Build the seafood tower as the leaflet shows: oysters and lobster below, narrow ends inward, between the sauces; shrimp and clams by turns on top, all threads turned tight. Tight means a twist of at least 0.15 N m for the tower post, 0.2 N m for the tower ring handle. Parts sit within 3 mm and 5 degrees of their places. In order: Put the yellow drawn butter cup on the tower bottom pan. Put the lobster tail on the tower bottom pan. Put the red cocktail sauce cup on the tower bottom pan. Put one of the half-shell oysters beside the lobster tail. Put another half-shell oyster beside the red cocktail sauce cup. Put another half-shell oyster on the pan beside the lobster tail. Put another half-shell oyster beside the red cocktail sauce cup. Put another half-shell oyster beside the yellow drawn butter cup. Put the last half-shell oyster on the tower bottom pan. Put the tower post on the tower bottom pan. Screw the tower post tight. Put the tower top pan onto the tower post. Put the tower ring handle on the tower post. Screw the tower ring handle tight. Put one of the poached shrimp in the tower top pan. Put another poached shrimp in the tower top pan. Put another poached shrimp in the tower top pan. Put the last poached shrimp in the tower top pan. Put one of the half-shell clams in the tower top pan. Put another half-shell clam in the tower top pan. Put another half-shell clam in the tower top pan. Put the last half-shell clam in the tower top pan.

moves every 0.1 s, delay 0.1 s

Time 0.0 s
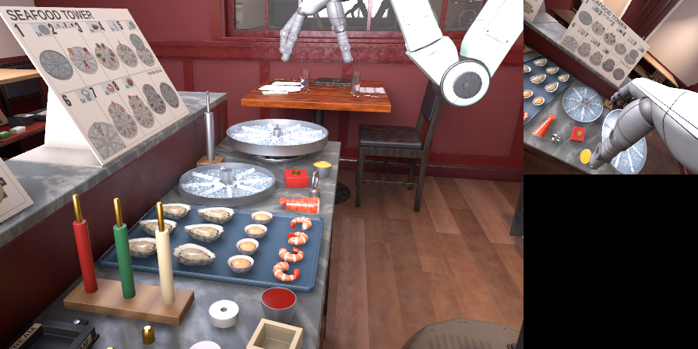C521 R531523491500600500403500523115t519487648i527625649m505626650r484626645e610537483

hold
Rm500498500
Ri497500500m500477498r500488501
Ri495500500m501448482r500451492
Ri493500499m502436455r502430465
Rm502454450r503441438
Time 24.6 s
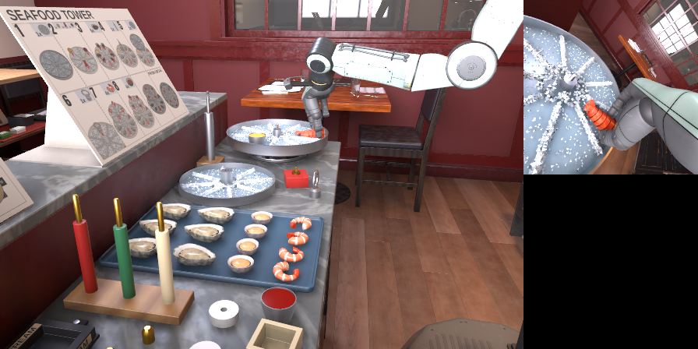C521 R541583554518598503492499600022t520528648i520584650m508552588r487549579e618529491

R500492500
R500485499t500497500i499503500
R499475496500498500500t500493500i499507500
R498467489500496501500t500490500i500509500
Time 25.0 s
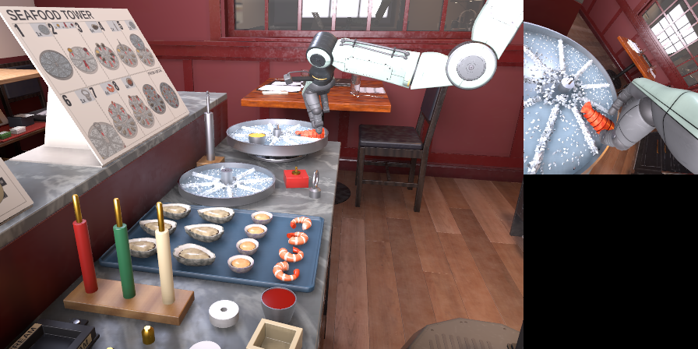C521 R541578554517598503491499600024t520527648i520586650m508552589r487549580e618529491

R496465476500494501500t500492500i500508500
R494467462500493500500
R491471452500492500500
R490476445499491501500
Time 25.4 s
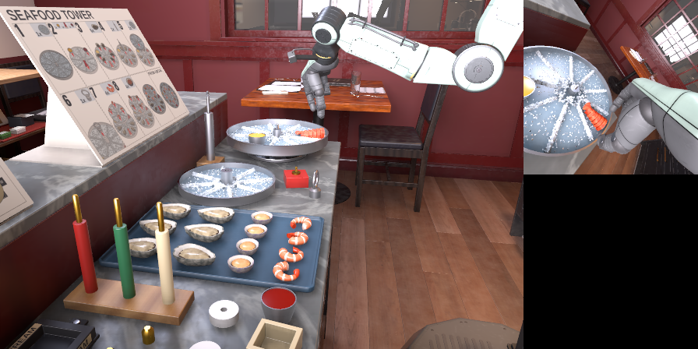C521 R538563542515599505482498598037t519518648i520595650m508552589r487549580e619530488

R490480442499491501500
R490483441499491501500
R489485440499491501500
R489487440498491501500
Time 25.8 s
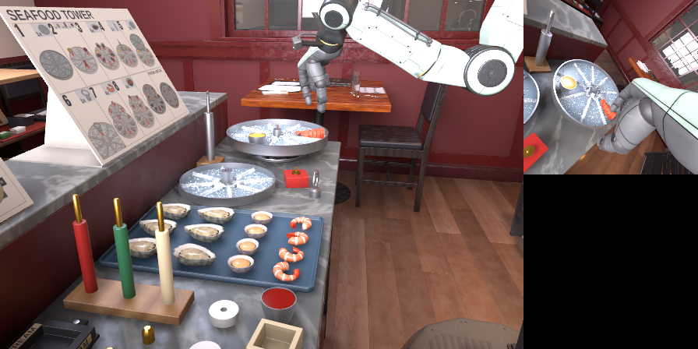C521 R534555516512599507468497595037t519517648i520595650m508552589r487549580e620530481

R488488440498491501500
R488489439498491501500
R489490439498491501500
R489491439498491501500
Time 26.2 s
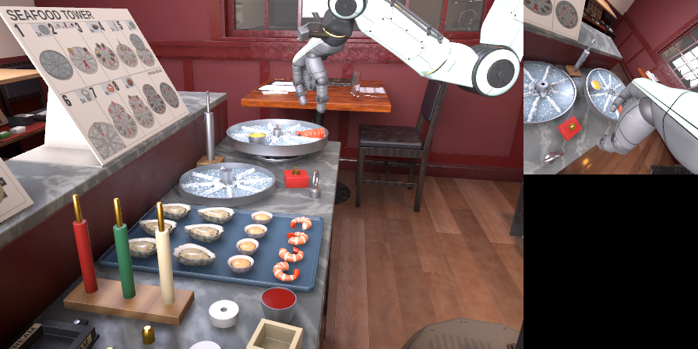C521 R529549490509599507456498590037t519517648i520595650m508552589r487549580e618530474

R489492438498490501500
R489493438498490502500
R489494439498491502500
R489494438498491501500
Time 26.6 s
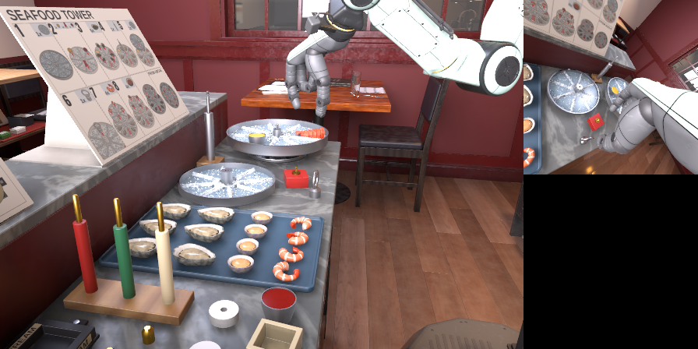C521 R524546463506600507443498582037t519517648i520595650m508552589r487549580e614527465

R489494438498491501500
R489495439498491501500
R489495439498490501500
R489495439498490501500
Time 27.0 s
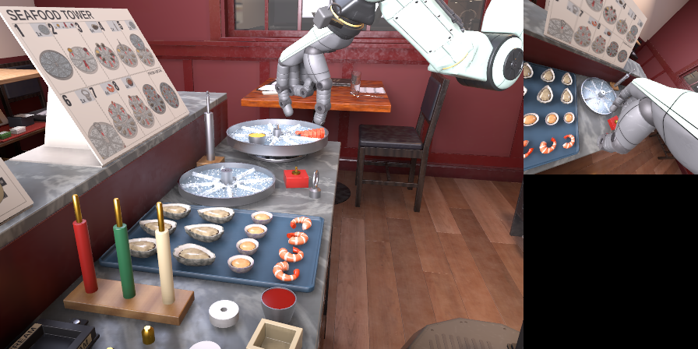C521 R519544436504600506433498574037t519517648i520595650m508552589r487549580e609523454

R489496439498491502500
R489496439498491502500
R488496439498491501500
R488497439498491501500
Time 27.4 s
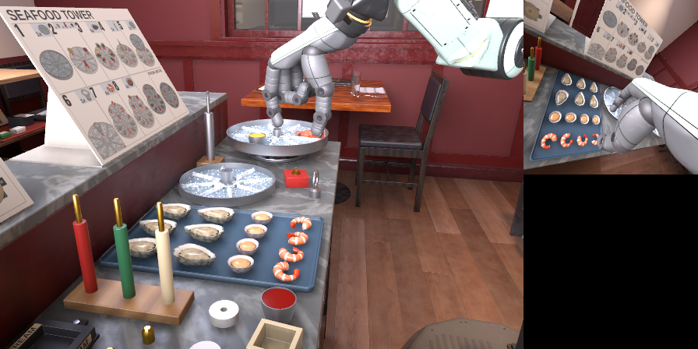C521 R514542409501600505423498564037t519517648i520595650m508552589r487549580e603516442

R489497439497490502500
R489497440497490502500
R490498445498492501500
R491498451498493501500
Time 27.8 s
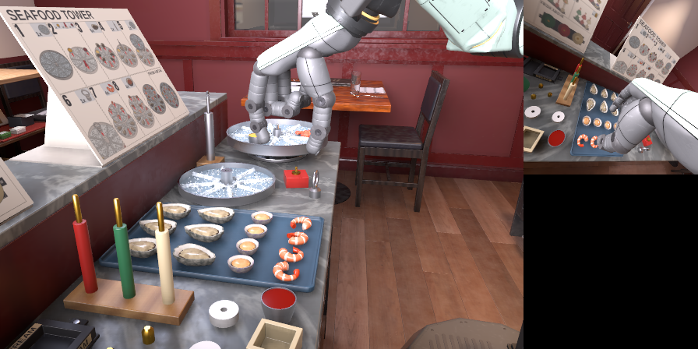C521 R509540383500600503415498552037t519517648i520595650m508552589r487549580e598506429

R493499464498494501500
R495499478498496501500
R498500491
hold
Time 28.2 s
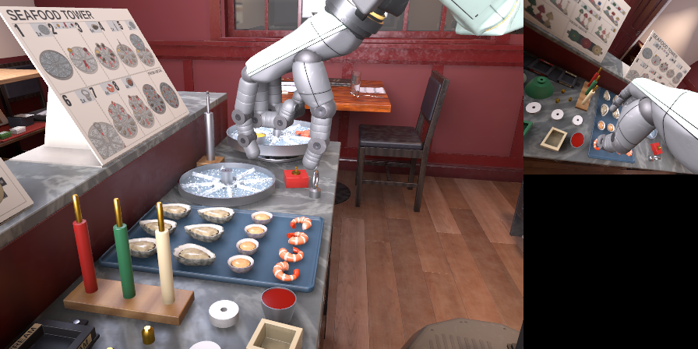C521 R506540369499600501411498546037t519517648i520595650m508552589r487549580e595496420

R500500501
hold
hold
R500504500e500503500
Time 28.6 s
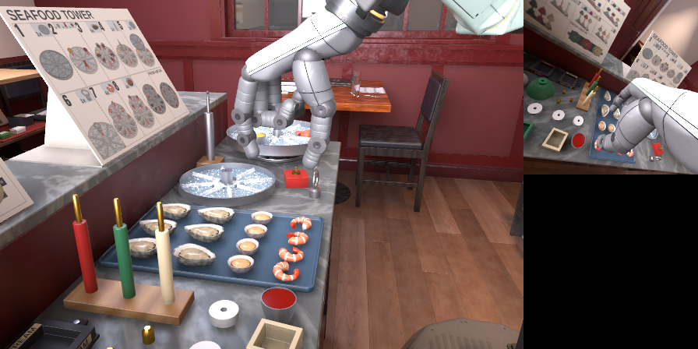C521 R506540369499600501411498546037t519517648i520595650m508552589r487549580e595496420

R500509500e500509500
R500514500e500515500
R500518500e500519500
R500523500e500521500
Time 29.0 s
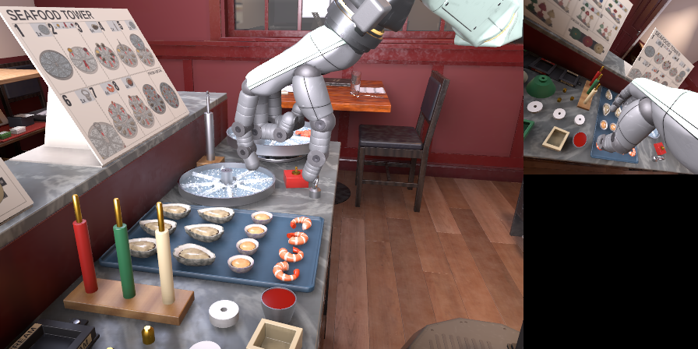C521 R506545369499600500411498546037t519517648i520595650m508552589r487549580e595500420

R500526500e500522501
R500525501e500522501
R500522501e500521500
R500518500e500520500
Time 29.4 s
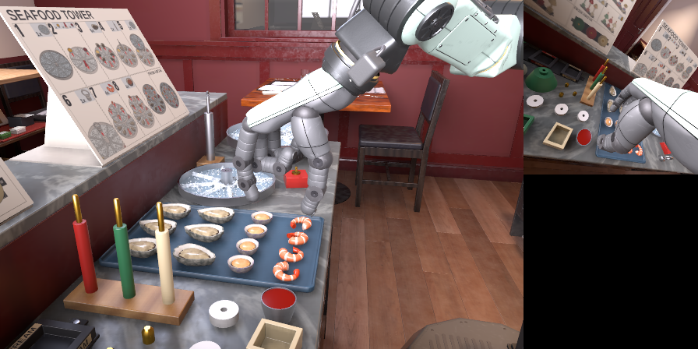C521 R506556369499600501411499546037t519517648i520595650m508552589r487549580e595509420

R500518500e500520500
R500520500e500520500
R500521500e500520500
R500519500e500520500
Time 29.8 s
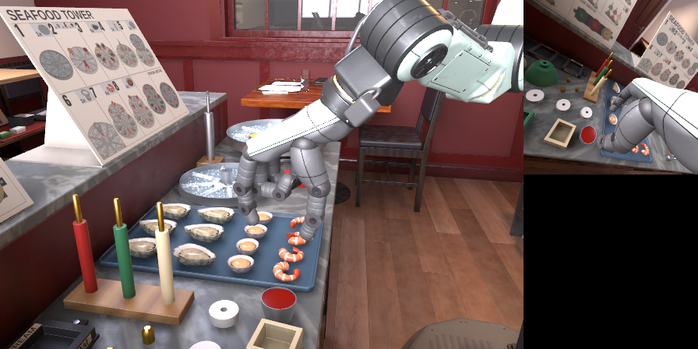C521 R506565369499600500411498546037t519517648i520595650m508552589r487549580e595518420

R500518500e500520500
R500520500e500521500
R500521500e500522500
R500521500e500522500
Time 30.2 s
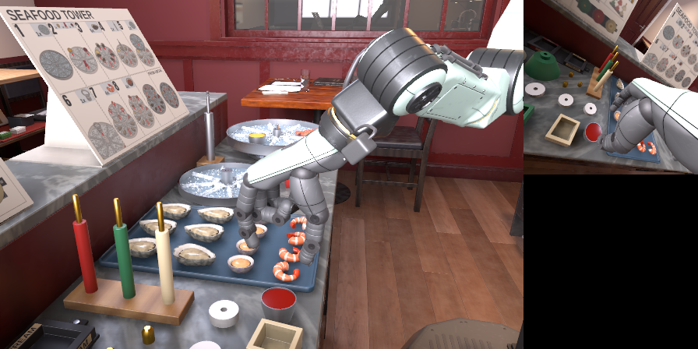C521 R506574369499600500411498546037t519517648i520595650m508552589r487549580e595527420

R500521500e500522500
R500520501e500522500
R500517501e500521500
R500511500e500516500
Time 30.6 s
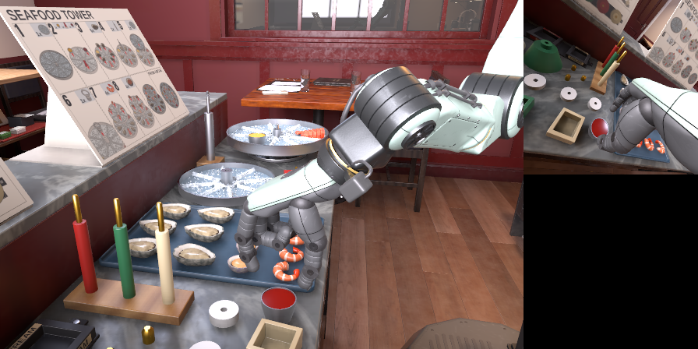C521 R506583369499600500411498546037t519517648i520595650m508552589r487549580e595537420

R500505500
hold
hold
hold
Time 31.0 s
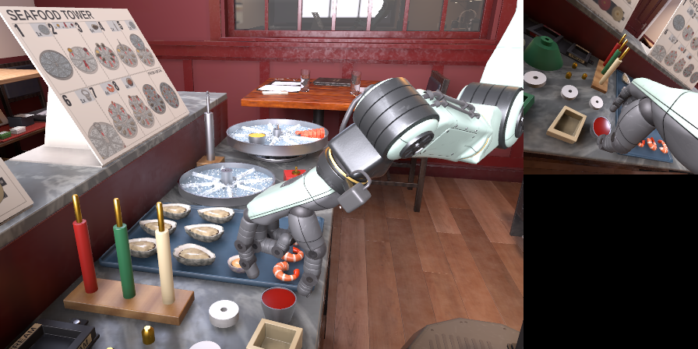C521 R506585369498600500411498546037t519517648i520595650m508552589r487549580e595541420

hold
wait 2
R501504500
R501508500
R501513500
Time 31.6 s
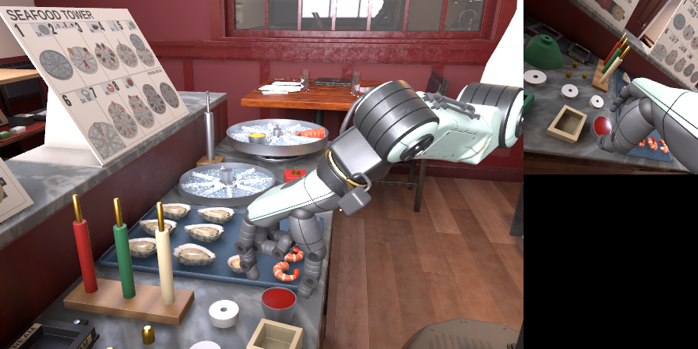C521 R506586369499600500411498546037t519517648i520595650m508552589r487549580e595541420

R501516500
R501515500
R500512500
R500508500
